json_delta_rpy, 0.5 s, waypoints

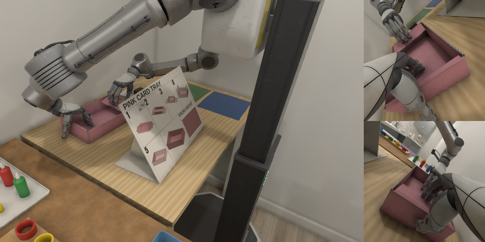R 545 34 57, 2 35 -94, 4 93 35, 54, tips 13 16 134, 25 86 135, 7 87 136, -11 86 132. L 572 267 17, 1 -2 -100, 5 100 -2, 104, tips 9 10 133, 25 -112 135, 7 -112 136, -11 -113 132. Base. Camera -196 785 630, 40 -74 -54, -86 -51 7

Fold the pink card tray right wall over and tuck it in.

{"right": {"position": {"x": 1.0, "y": -1.7, "z": -8.0}, "rotation": {"roll": -6.2, "pitch": 0.4, "yaw": -0.1}, "grip": 0.30, "thumb": {"thumb_x": 0.8, "thumb_y": 10.0, "thumb_z": 0.2}, "index": {"index_x": 0.0, "index_y": -6.3, "index_z": 0.0}, "middle": {"middle_x": 0.0, "middle_y": -5.4, "middle_z": -0.8}, "ring": {"ring_x": 0.0, "ring_y": -7.4, "ring_z": 0.0}}, "left": {"position": {"x": -1.1, "y": -1.2, "z": -5.8}, "rotation": {"roll": 1.6, "pitch": 0.3, "yaw": -0.1}, "thumb": {"thumb_x": -0.5, "thumb_y": 0.0, "thumb_z": -0.1}, "index": {"index_x": 0.0, "index_y": 0.2, "index_z": 0.1}, "middle": {"middle_x": -1.0, "middle_y": -6.0, "middle_z": -1.0}, "ring": {"ring_x": 0.1, "ring_y": -0.2, "ring_z": 0.0}}, "base": {"forward": -0.3, "left": -0.3, "turn_left": 0.0}}
